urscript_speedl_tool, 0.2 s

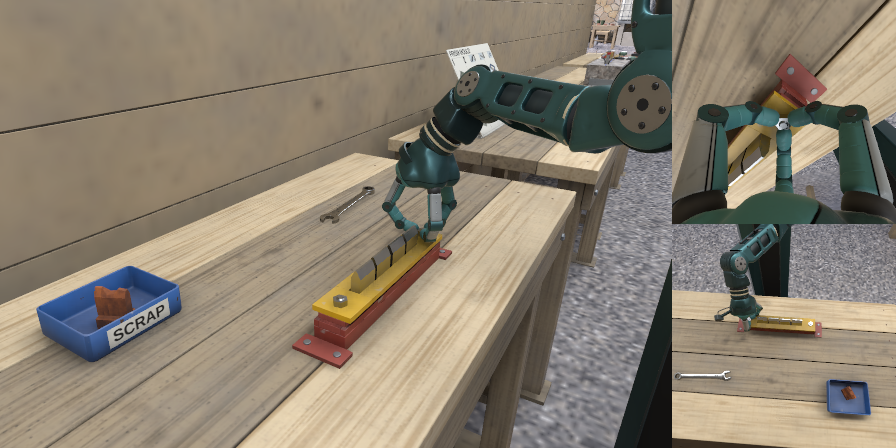R 144 343 748, 1 100 0, 92 -1 -40, 13, tips 0 -15 135, 12 7 135, -13 8 135. Base. Camera 389, 0 40 92, 100 -1 0

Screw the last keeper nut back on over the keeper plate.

speedl(in_tool([0.001, -0.004, -0.001, 0.02, -0.01, 0.89]), a=5)
rq_move(237)
set_thumb([0.000, -0.010, 0.008])
set_index([0.010, 0.010, 0.010])
set_middle([-0.010, 0.010, 0.007])
set_base([0.000, 0.000, 0.00])
